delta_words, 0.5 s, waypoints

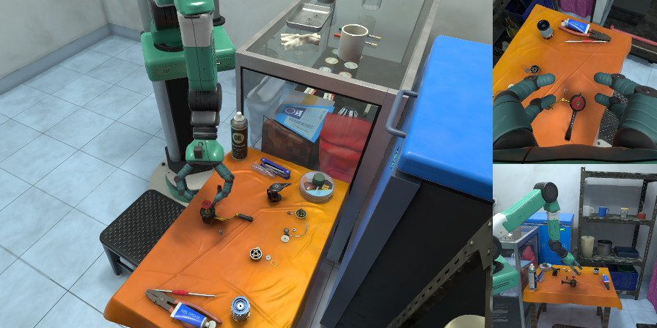R -104 653 503, -2 76 -65, -100 1 5, 54, tips 18 -35 135, 18 35 135, -18 39 135, -18 -39 135. Camera 792, 0 72 69, 100 0 0

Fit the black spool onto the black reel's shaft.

R right 68 up 13 near 173 tipnear 3 ccw 11 tipright 4 open 1t500500500i500501500m500497500r500503500
